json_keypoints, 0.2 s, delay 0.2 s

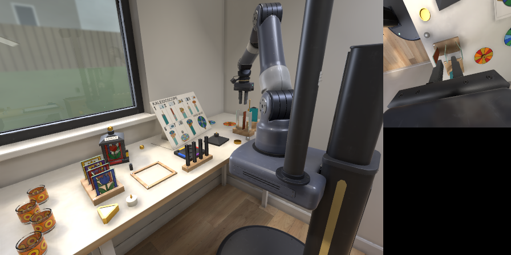R 399 -316 214, 0 1 -100, 100 3 0, 22. Base. Camera -199 670 451, 70 -63 -33, -68 -73 -5
{"arm": {"points": [399.2, -316.4, 334.4, 378.1, -316.3, 214.4, 420.6, -314.9, 214.4]}, "base": [0.0, 0.0, 0.000]}

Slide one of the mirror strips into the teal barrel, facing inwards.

{"arm": {"points": [397.8, -327.9, 300.1, 376.8, -328.3, 180.0, 419.3, -327.7, 180.1]}, "base": [0.0, 0.1, 0.000]}
